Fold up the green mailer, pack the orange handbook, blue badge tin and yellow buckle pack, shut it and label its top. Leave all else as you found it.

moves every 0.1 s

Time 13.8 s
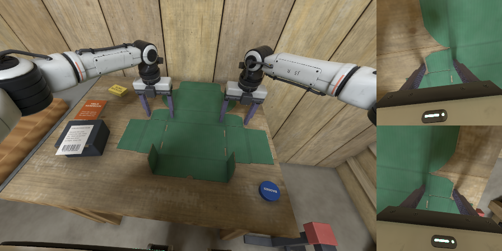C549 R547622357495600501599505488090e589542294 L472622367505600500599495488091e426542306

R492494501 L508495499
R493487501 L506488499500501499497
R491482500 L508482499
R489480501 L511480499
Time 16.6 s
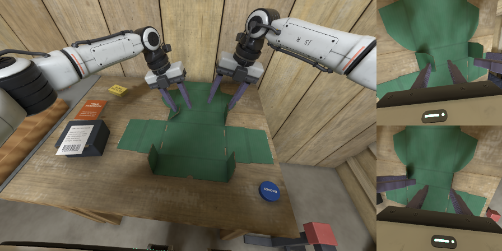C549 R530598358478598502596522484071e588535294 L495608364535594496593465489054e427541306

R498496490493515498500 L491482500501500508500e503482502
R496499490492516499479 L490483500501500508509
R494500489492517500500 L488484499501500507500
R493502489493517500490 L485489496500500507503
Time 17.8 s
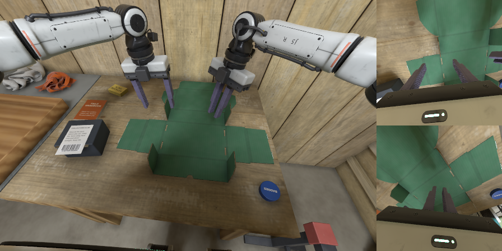C549 R523600346479597486559501419020e582534296 L473598355510599499599489488088e413529302

R497512498493516497500 L479505489
R497513499493516497495 L479506490500500502500
R497513499493517497500 L479507490500500502500
R496513499493516497500 L480508490500500502500
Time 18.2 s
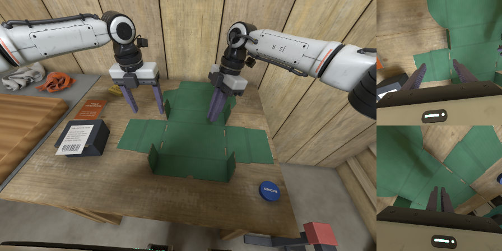C549 R522605346479596481540490409011e578537297 L465601351507600500599493488088e405530299

R496512499493516497500 L480509491
R496513499493516497495 L480509491500500501500
R496513500493516497500 L481509491
R496513500493516497495 L482511492
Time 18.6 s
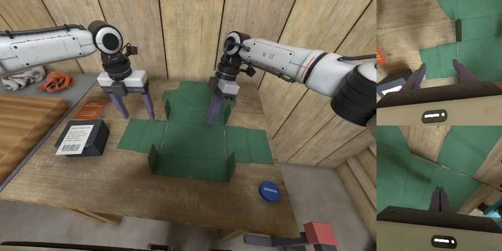C549 R520611345478594475515478404002e573540298 L456604347506600500599495488088e397532295

R496513499494514497500 L482512493
R497514499495512498500 L484512493
R499516500497507499500 L487513494
R500518500 L490516496e495502496
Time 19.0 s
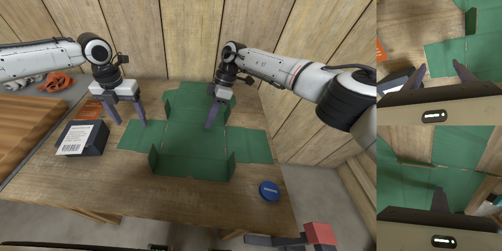C549 R519618345476593471495469405000e569544299 L448610344506600500599495488088e392534291

R499518500e496507500 L492517497e495503498
R500517500 L492514497
R500515501 L495509498
hold
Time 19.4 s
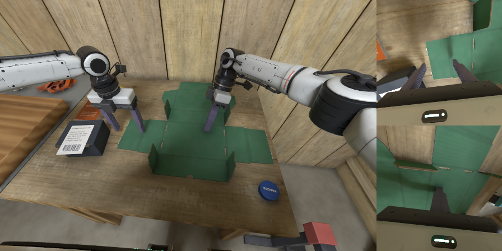C549 R519621346476593472495469405000e567546300 L445616343505600500599495488088e390536290

hold
hold
hold
hold
L500501503
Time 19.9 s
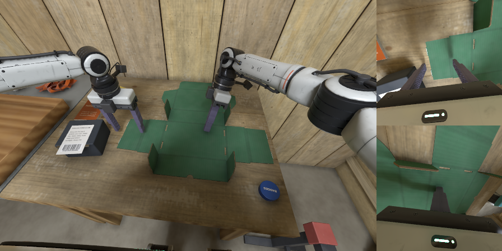C549 R519621346476593471495469405000e567546299 L445616343505600500599495488088e390536290

hold
hold
L501502502
hold
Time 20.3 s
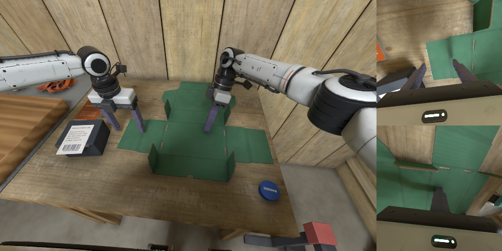C549 R519621346476593471495469405000e567546299 L445616343505600500599495488088e390536291

L500501502
L500506501
L501514501
L503517501
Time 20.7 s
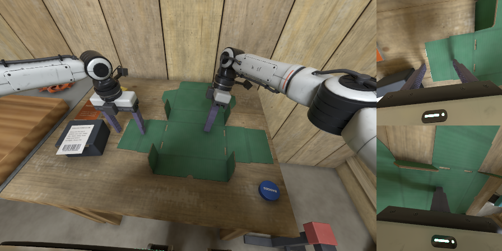C549 R519621346476593471495469405000e567546299 L446619343506600500599495488088e391537291

R500514500501500500500 L506513501
L511507500
L515503500
L515499500
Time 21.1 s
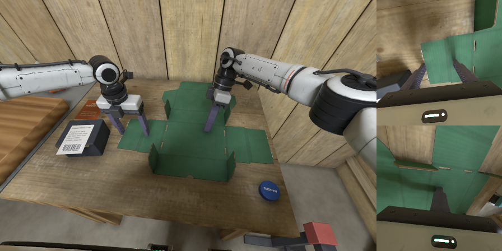C549 R519621346477593471494469405000e568546299 L449622343503600500599497489090e393539293

L513494499
R498515500 L513484500499500497500
L515475500499500495500
L520472500499501492500e498488498
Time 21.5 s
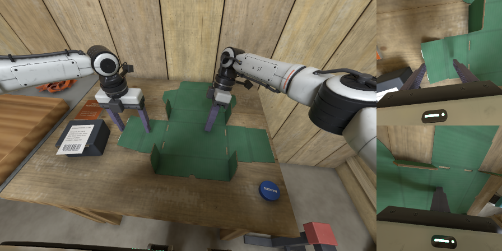C549 R520621346477593472494470405000e568546299 L451614342505600499599495490090e394536293

L525473499499501490500
L530476499499501489500
L533482498499501488500
L534490498499501488500
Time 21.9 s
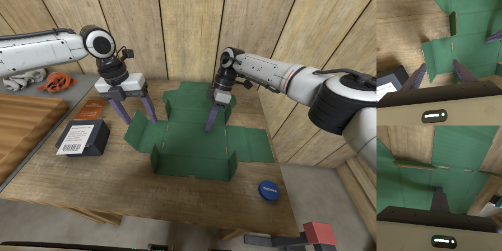C549 R519621347477593472494470405000e567546300 L460604342515599499598485490089e394532293

L533498498499501487500
L515499500498501488500
L482494504498501491500
L460496506499501493500
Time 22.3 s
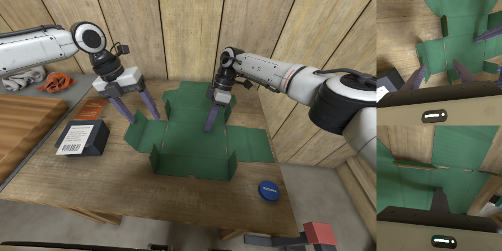C549 R519621346477593472494470405000e567546299 L463600341528596496595472490088e391534291

L453508507500501493500
L462523506500500494500e480510482
L477533504499500495500
L496532502499500493500
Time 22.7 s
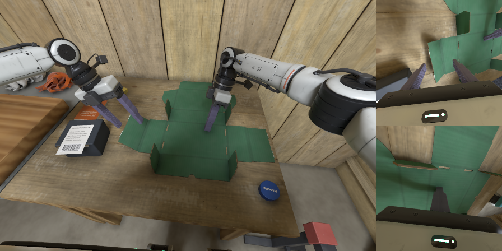C549 R519621346477593472494470405000e567546299 L448609343537593496592462489088e383539283

L516524500498500489500
L531513498498500486500
L541503497499500486500
L536495497499500489500
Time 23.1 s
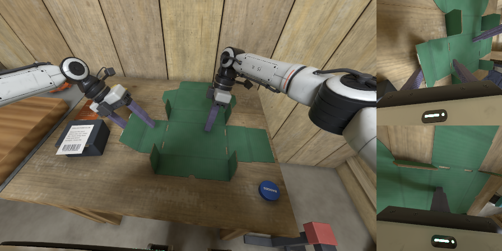C549 R519621346477593472494470405000e567546299 L461613341555584494583445490088e383546284

L521488499
L512481500e501491502
L517473499e503486505
L524471499
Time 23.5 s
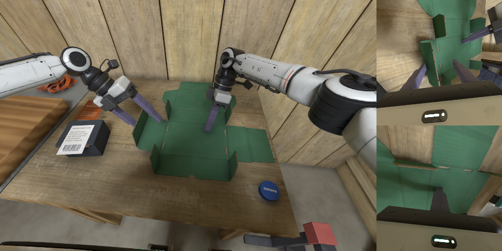C549 R520621346477593472494469405000e567546299 L467606341556582494582443490088e385543285

L530474498
L535480497
L538487497
L531494497
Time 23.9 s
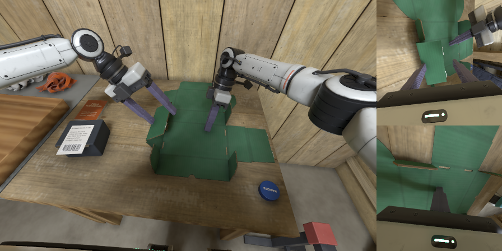C549 R519621346477593472494470405000e567546300 L482595339556583494582444490088e390539290

L517501499
hold
L501506501499500499503
L500506501499500499503
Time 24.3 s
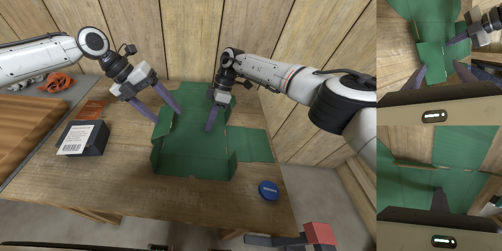C549 R519621346477593472494470405000e567546300 L484594339556582494582443490088e392539292

L500506501499500499503
L500506501499500499503
hold
hold
L486512487500500503500
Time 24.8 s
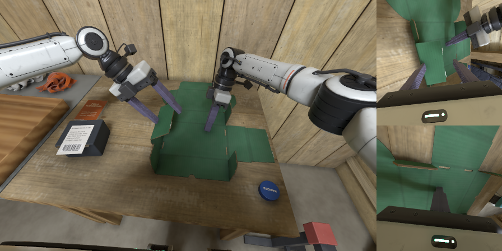C549 R519621346477593472494470405000e567546300 L484594339557582494582443490090e392539292

L473517472500500507500e477494481
L473513457499500511500
L481504453500501514500
L492498457501503514500
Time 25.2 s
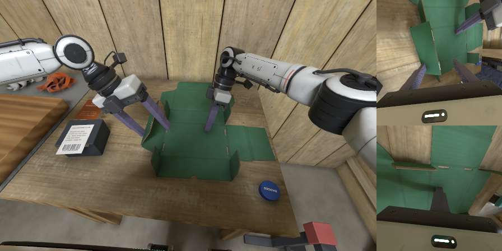C549 R519621346477593471494469405000e567546299 L475597326546589496588454489091e383535284

L501495466502506512500
L509497477503511509500
L515499485504516505500
L517500490505517504500
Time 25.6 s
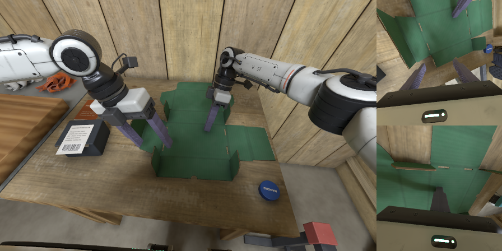C549 R519621346477593471494469405000e567546299 L476595312531595497592469476091e387531287

L519501491506517503500
L520501493506518503500e519493515
L520502494505518503500e521491515
L520504495505517503500e523494515
